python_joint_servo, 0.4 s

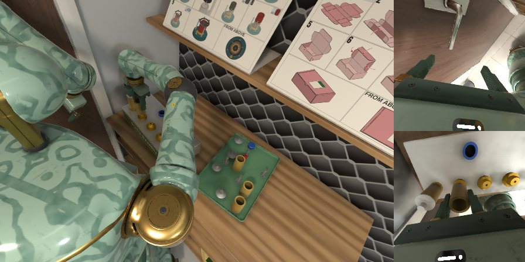R joints 108 -12 -108 56 137 -95 118, 524 92 154, 0 0 -100, -43 -90 0, 39. L joints 159 20 -131 138 156 -108 103, 310 251 283, 2 67 -74, -25 -72 -65, 110. Torso joints 290. Base. Camera -32 -308 772, 63 15 -76, 32 -94 8
right.servo_j([1.892, -0.201, -1.883, 0.976, 2.397, -1.655, 2.062])
right.gripper.move(0.039)
left.servo_j([2.774, 0.357, -2.294, 2.410, 2.717, -1.889, 1.803])
left.gripper.move(0.110)
torso.move(0.290)
base.move(0.000, 0.000, 0.000)

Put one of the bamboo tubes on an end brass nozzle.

right.servo_j([1.885, -0.199, -1.886, 0.979, 2.389, -1.648, 2.061])
right.gripper.move(0.000)
